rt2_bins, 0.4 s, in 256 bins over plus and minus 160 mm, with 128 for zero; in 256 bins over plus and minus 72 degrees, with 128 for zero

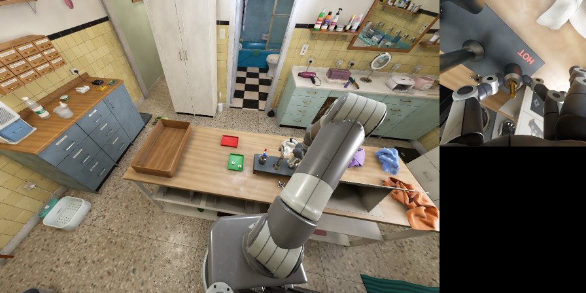R 512 -370 113, 0 0 -100, 39 -92 0, 35, tips 0 -31 176, 30 114 165, 0 28 178, -30 113 167. Base. Camera 17 151 925, 63 -4 -77, -7 -100 0

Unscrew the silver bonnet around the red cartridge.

0 128 128 128 128 128 204 220 128 128 128 128 120 133 128 128 128 128 124 131 128 128 128
